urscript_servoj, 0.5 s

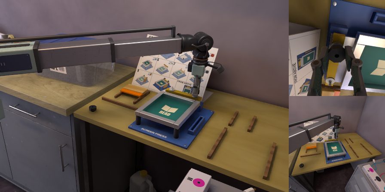R joints 46 93 251 252 0 -93 -148, 718 -692 101, 0 0 -100, -98 -21 0, 31. Torso joints 681. Base. Camera -400 -1052 644, 78 44 -45, 51 -86 4
servoj([0.8027, 1.6298, 0.251, 0.252, -0.0015, -1.6297, -2.5886])
rq_move(173)
set_torso([0.681])
set_base([0.000, 0.000, 0.0000])

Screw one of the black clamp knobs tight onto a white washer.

servoj([0.8036, 1.6277, 0.252, 0.253, -0.0006, -1.6294, -1.3829])
rq_move(255)
set_base([0.000, 0.000, -0.0001])
